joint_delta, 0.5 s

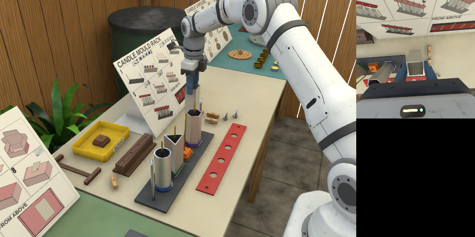R joints 35 53 64 0 63 -41, 621 -395 147, -1 0 -100, 11 -99 0, 41. Torso joints 545. Base. Camera 150 509 686, 42 -72 -55, -86 -51 1

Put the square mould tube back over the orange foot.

R498474493500534502490 B500500500
